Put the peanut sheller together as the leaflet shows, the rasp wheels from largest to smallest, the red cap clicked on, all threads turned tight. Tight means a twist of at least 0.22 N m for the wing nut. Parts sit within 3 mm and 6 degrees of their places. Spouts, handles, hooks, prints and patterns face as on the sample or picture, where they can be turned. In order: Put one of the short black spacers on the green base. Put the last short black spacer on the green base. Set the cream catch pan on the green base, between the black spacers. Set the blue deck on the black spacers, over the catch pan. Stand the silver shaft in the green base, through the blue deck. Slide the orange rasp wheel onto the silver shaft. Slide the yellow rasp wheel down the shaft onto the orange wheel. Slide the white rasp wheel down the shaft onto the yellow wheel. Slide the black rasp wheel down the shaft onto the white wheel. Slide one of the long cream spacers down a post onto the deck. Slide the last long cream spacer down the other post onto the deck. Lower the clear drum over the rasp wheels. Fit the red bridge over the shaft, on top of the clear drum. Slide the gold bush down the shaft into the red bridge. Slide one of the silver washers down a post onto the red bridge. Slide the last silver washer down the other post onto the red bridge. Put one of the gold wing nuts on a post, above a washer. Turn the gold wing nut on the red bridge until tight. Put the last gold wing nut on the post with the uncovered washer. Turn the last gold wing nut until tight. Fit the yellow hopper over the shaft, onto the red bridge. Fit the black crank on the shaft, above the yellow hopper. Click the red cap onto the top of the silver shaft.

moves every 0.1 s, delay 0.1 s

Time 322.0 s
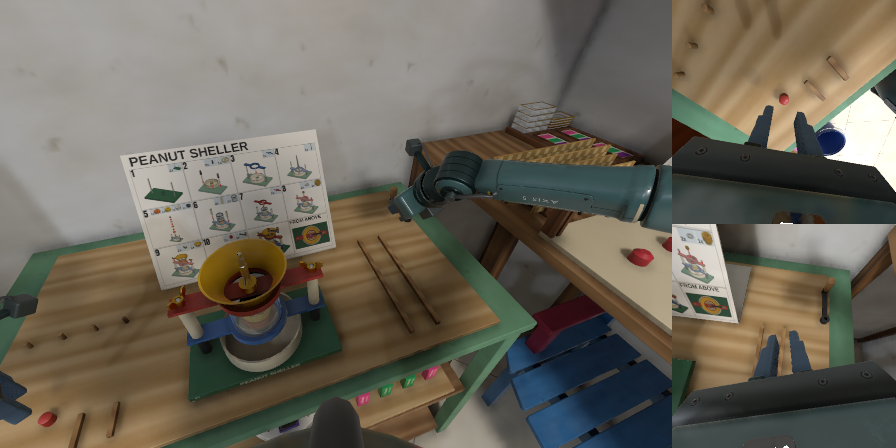C540 R534597389477573564584481551017e596539301 L380616291500600500574500433030e362540222 E500540

R524508533498512510500
R521508528499511509500
R516506522500508507500
R513504517500506505500
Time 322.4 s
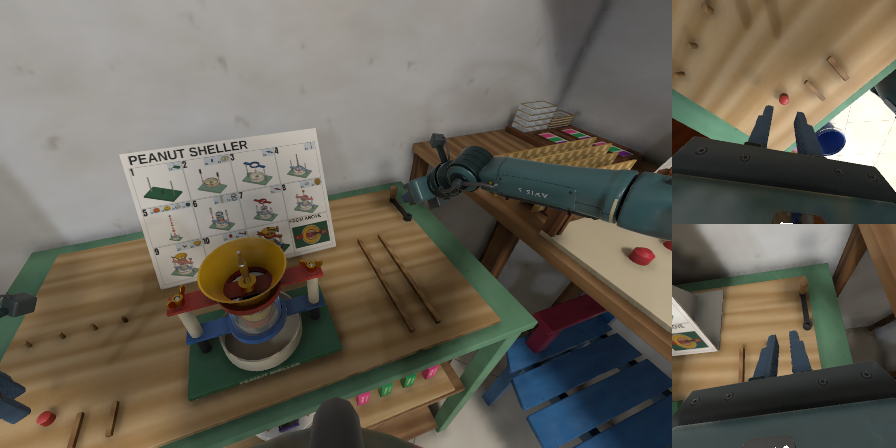C540 R544601402478571566593495536017e593544303 L380616291500600500574500433030e362540222 E500540

R507502509
R502500503500501501500
hold
R500500500
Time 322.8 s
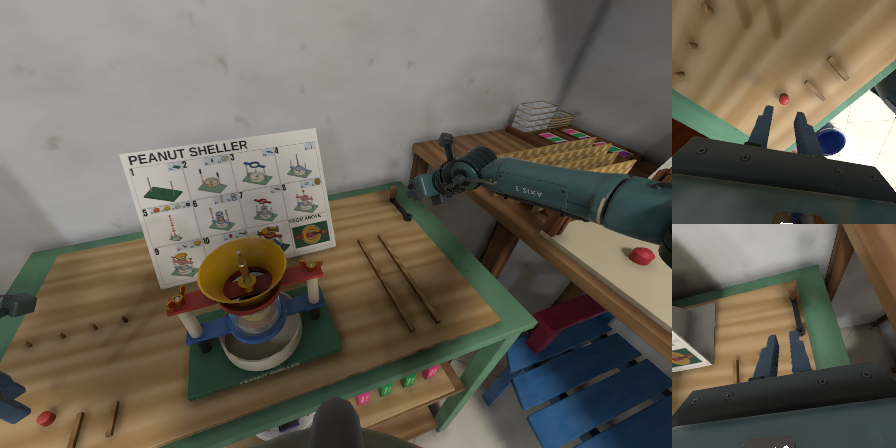C540 R546601405478571567594499533017e591545303 L380616291500600500574500433030e362540222 E500540

L500500501
R502500499 L501500502 B500500501
R505500498500501500500 L502500503500501500500 B500500503
R508500498 L503500505 B500500506
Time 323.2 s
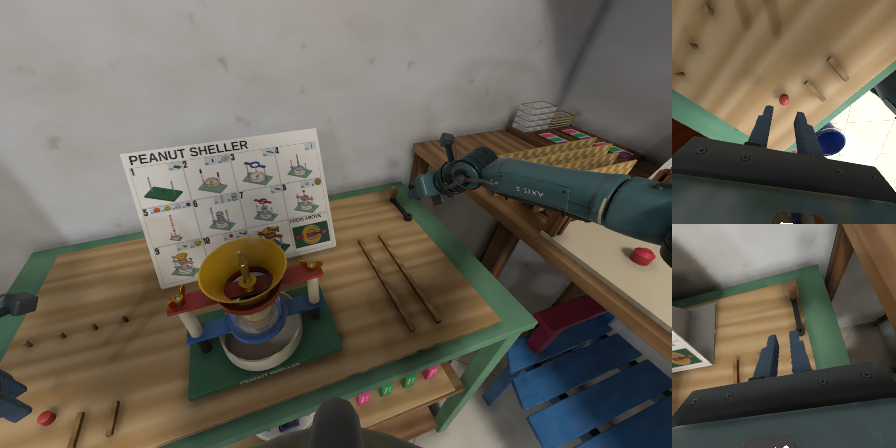C540 R548601405478571567595499532017e592545303 L380616292500600500574500432030e362540223 E500540

R510500497500502500500 L504500507500502500500 B500500509
R513500496 L505500508500503500500 B500500511
R516500495500503500500 L506500510500503500500 B500500513
R518500494500503500500 L507500512500503500500 B500500515
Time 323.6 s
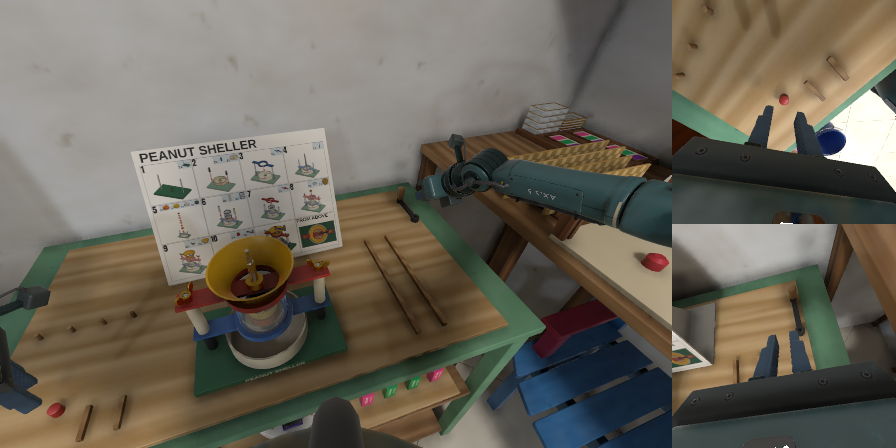C540 R553601403480571568596499529017e596545301 L383616296500600500571500430030e361540227 E500540

R521500493500503500500 L509500513500503500500 B500500517
R523500492500504500500 L510500514500503500500 B500500518
R525500492500504500500e513494491 L510500515500504500500 B500500519
R526500491499504500500e514494489 L511500515500504500500 B500500521
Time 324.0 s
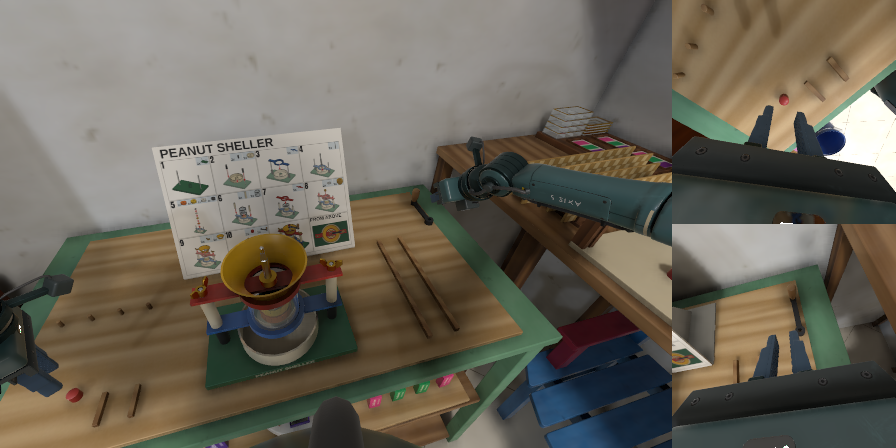C540 R563602400484571569597499524017e602544296 L387616302499600500567500426030e361540235 E500540

R527500489500504500500 L513500516500504500500 B500500522
R527501488500505500500 L513500517500505500500 B500500523
R528500488500505500500 L513500517500505500500 B500500523
R527500487499504500500 L513500516500505500500 B500500524
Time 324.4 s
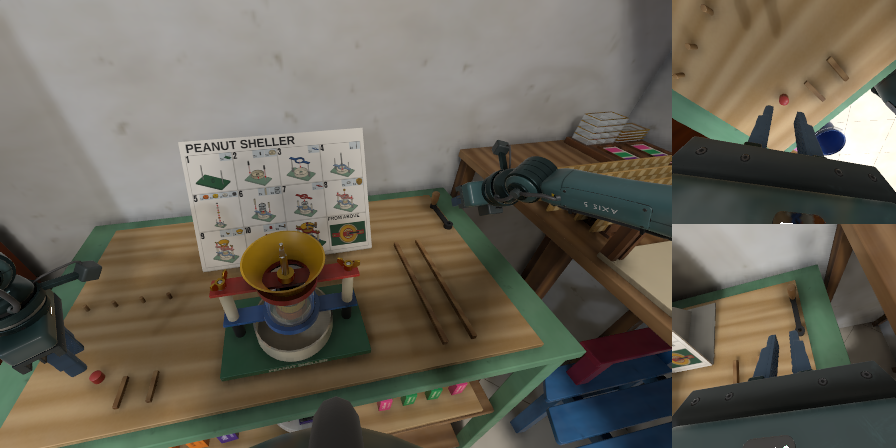C540 R575601395489571570599499517017e609543290 L392616309499600500562500422030e361540245 E500540

R527500487500504500500 L514500516501505500500 B500500524
R526500487500505500500 L514500516501504500500 B500500523
R526501486500505500500 L514500515500504500500 B500500522
R525500487500504500500 L514499514500504500500 B500500521
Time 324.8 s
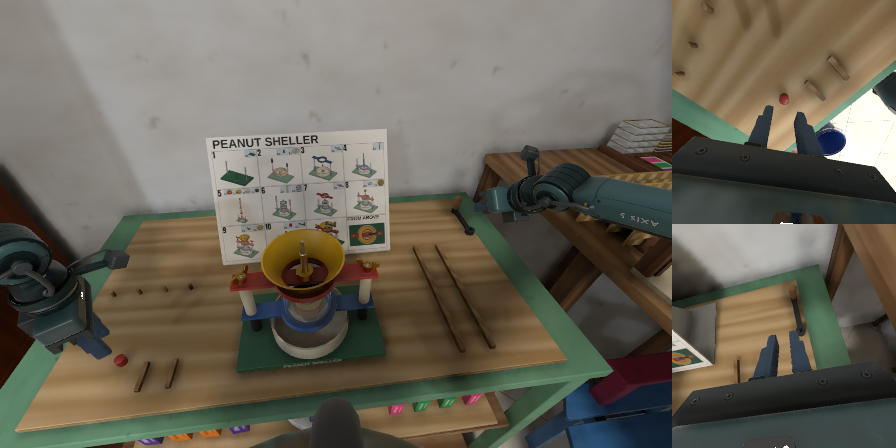C540 R586601389494571570599499510017e615542283 L398616316499600500557501418030e362540254 E500540

R523500487500504500500 L513500513500504500500e504497519 B500500520
R521500488500504499500 L512500512500504500500e505497518 B500500519
R519501488500503500500 L512500511500504500500e505498517 B501500518
R518500489499503500500 L510500509500503500500 B501500516
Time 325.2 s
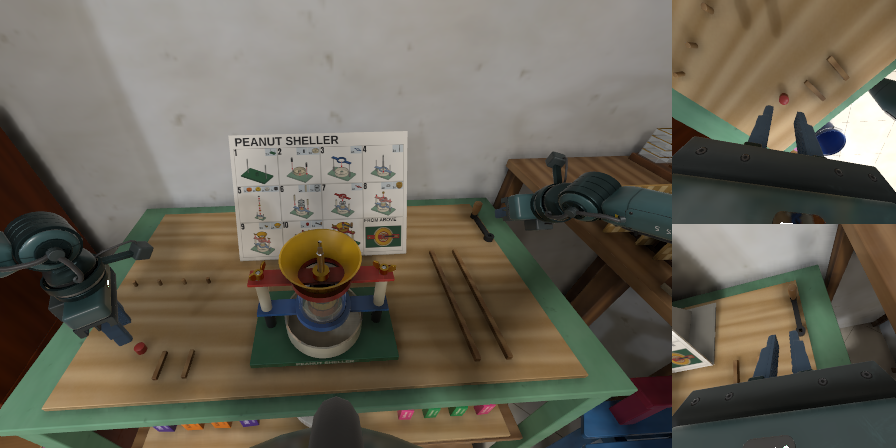C540 R596601383498571571600499505017e619542276 L404616321499600500552500414030e365540262 E500540

R515500491499503500500 L509500509500503500500 B500500514
R512499493500502500500 L508500507 B499500512
R510500493500502500500 L507500505500502500500 B500500510
R507500495 L505500504 B500500507
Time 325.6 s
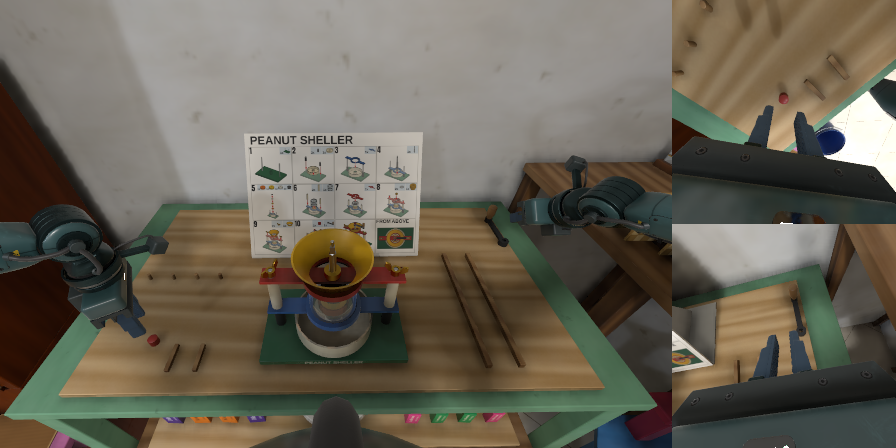C540 R601601380500571570600499501017e622542272 L407616324499600500549500413030e366540266 E500540

R505501497 L503500503 B500500504
hold
hold
R500500500 L500500501
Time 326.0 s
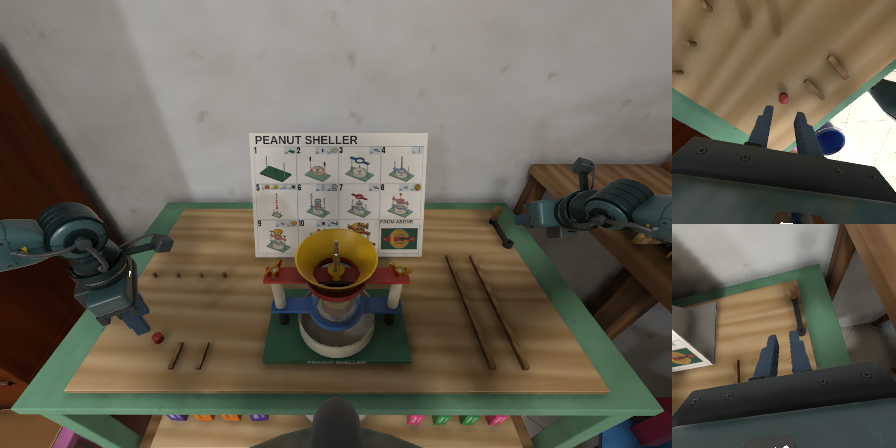C540 R602602379500571570600499501017e622542271 L408616325499600500548500412030e367540267 E500540

hold
L500500500
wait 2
R502505504500500500511 L500500500
R505512508
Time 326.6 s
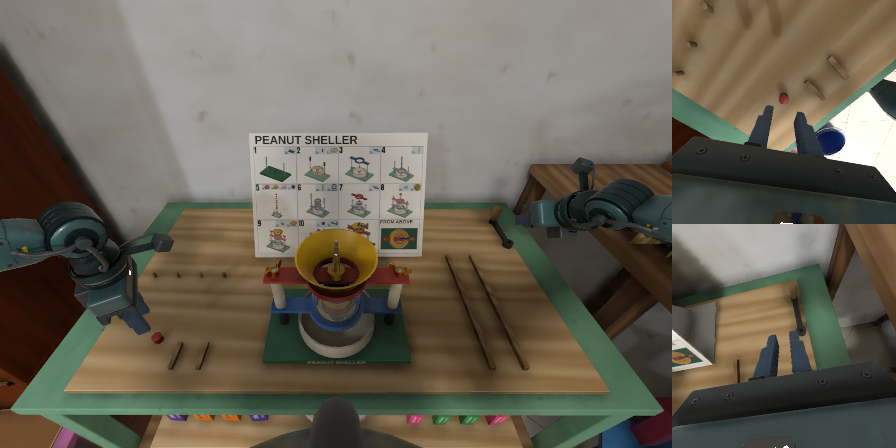C540 R603602379500571570600499501017e622542272 L408616325499600500548500412030e367540267 E500540

R508521514
R512527519
R513530520
R513528519501501500500
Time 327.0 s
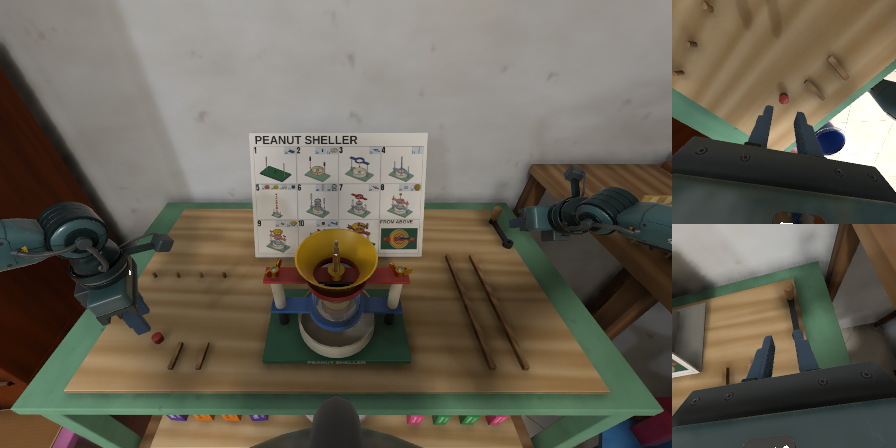C540 R607611386500571570600499501028e617547279 L408616325499600500548500412030e367540267 E500540

R510521515
R506513510
R503506504
hold
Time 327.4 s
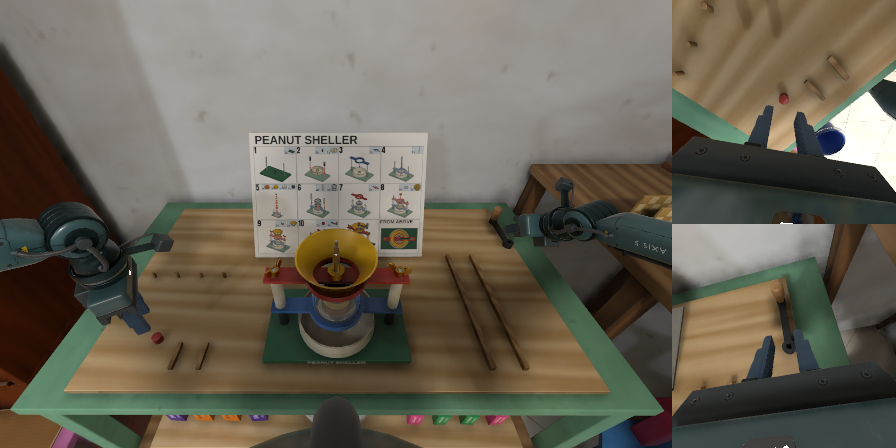C540 R610619391501571571600499500028e613551284 L408616325499600500548500412030e367540267 E500540

hold
hold
hold
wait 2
R500504505
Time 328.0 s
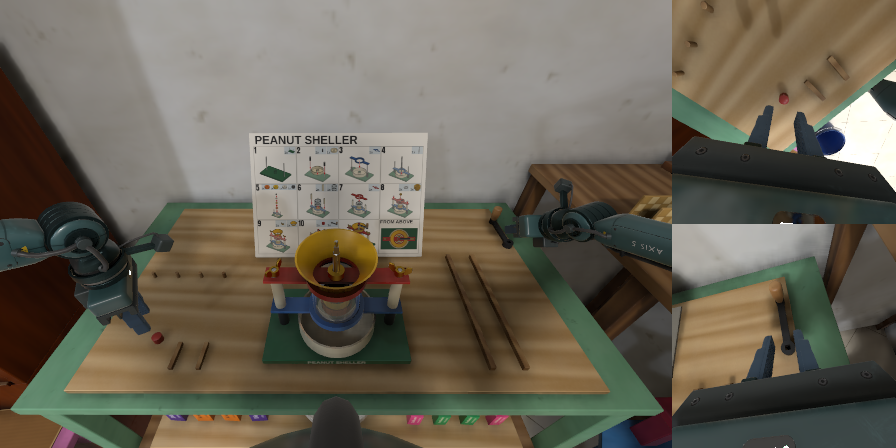C540 R611620391501571571600499500028e613551284 L408616325499600500548500412030e367540267 E500540

R500509509
R499515514
R500517517
R499516516
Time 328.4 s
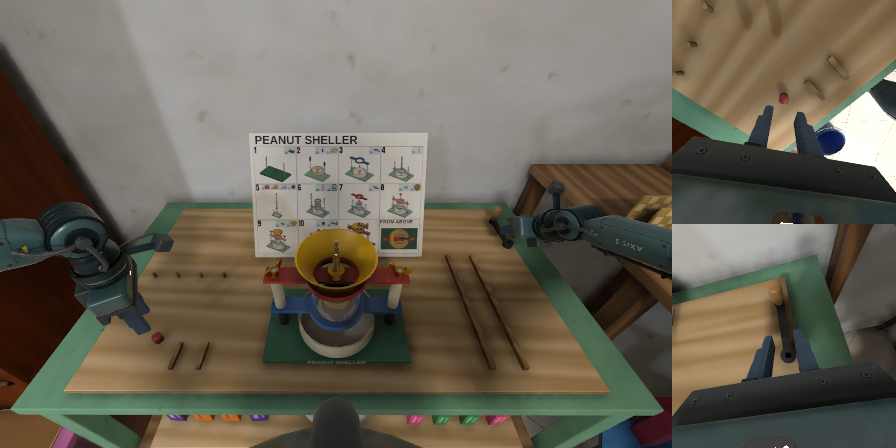C540 R610625397501571571600499500028e607556289 L408616325499600500548500412030e367540267 E500540

R500514513
R501510511
R500508508
R500505504
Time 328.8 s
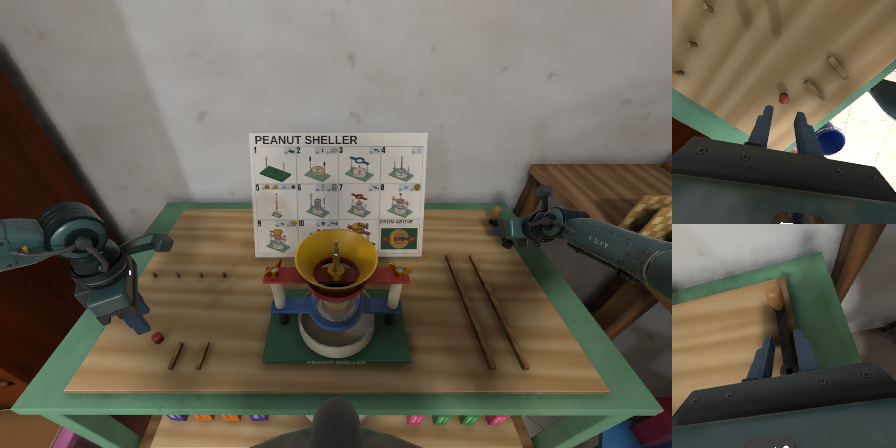C540 R610630402501571571600499500028e599562294 L408616325499600500548500412030e367540267 E500540

hold
hold
hold
R500499500500500500495
hold
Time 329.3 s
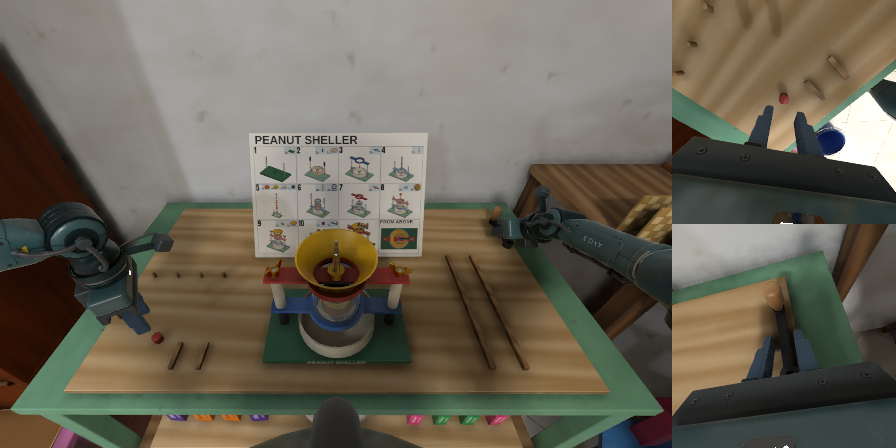C540 R610630402501571571600499500024e598563295 L408616325499600500548500412030e367540267 E500540

R500500500500500500495
hold
R500500500500500500495
R500500500
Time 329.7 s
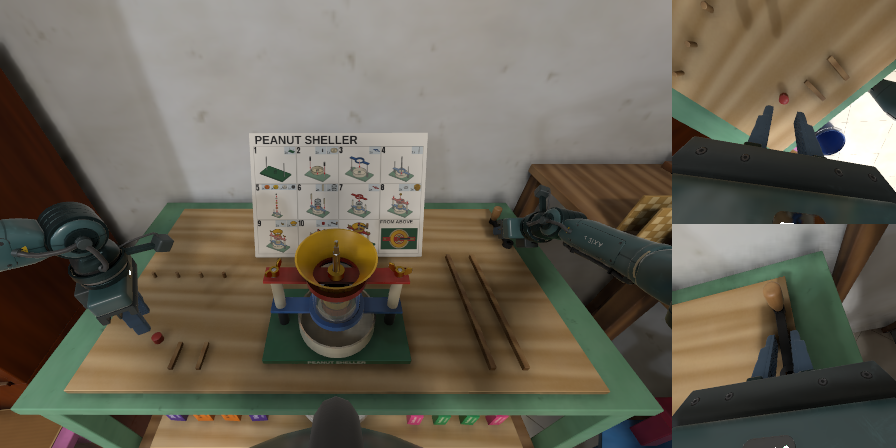C540 R610630402501571571600499500014e598563295 L408616325499600500548500412030e367540267 E500540

R500500500500500500496
hold
R500500500500500500496
R500500500500500500505
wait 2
R500493500
